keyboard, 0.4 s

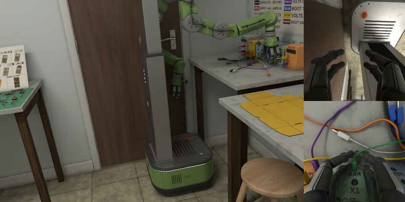R 695 420 1643, 9 100 2, -22 0 98, 0, tips 19 -8 145, 18 7 145, -18 13 145, -18 -12 145. L 96 705 1959, -24 97 -5, 19 0 -98, 50, tips 18 33 146, 18 -33 146, -18 -33 146, -18 33 146. Base. Camera 1305, -4 35 94, 99 10 0

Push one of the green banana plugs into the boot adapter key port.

R> z33 thumb 0 -5 1 index 0 10 1 middle 0 8 1 ring 0 -7 1
